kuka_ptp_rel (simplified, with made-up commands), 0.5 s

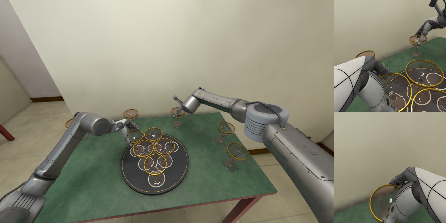R joints 80 23 -82 45 -124 38 -83, 867 14 124, 26 49 -83, 89 -46 0, 102, tips 9 -7 134, 25 110 136, 7 111 135, -11 111 132. L joints 19 41 -3 108 -131 76 -144, 602 239 137, 3 -41 -91, -100 -8 0, 91, tips 9 5 134, 25 -103 137, 7 -100 136, -11 -100 131. Torso joints 666. Base. Camera 143 11 660, 80 8 -60, 11 -99 0

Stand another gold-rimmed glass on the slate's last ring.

R: PTP_REL {A1 -0.08, A2 0.06, A3 -0.10, A4 0.26, A5 -0.62, A6 -0.11, A7 0.97}
R: GRIP(100.5)
R: SET_thumb({thumb_x -1.5, thumb_y -6.2, thumb_z -0.4})
R: SET_index({index_x 0.0, index_y 3.2, index_z -0.3})
R: SET_middle({middle_x -0.1, middle_y -7.4, middle_z -0.1})
R: SET_ring({ring_x 0.1, ring_y -6.0, ring_z 0.0})
L: GRIP(95.7)
L: SET_thumb({thumb_x 0.7, thumb_y 8.2, thumb_z -0.8})
L: SET_index({index_x -0.1, index_y -5.0, index_z -0.6})
L: SET_middle({middle_x 0.0, middle_y -7.9, middle_z -0.3})
L: SET_ring({ring_x 0.0, ring_y -5.6, ring_z 0.0})
